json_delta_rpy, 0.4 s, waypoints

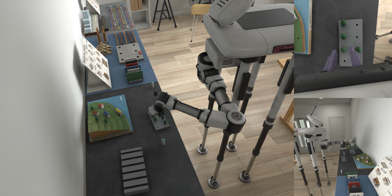R 574 101 91, 17 -39 -90, -92 -38 -1, 34. Base. Camera 637 1021 1084, -2 -74 -68, -99 10 -8

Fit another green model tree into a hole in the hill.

{"arm": {"position": {"x": 3.7, "y": -5.1, "z": -46.8}, "rotation": {"roll": 0.1, "pitch": 0.8, "yaw": 0.5}}, "base": {"forward": -0.2, "left": 0.0, "turn_left": 0.0}}
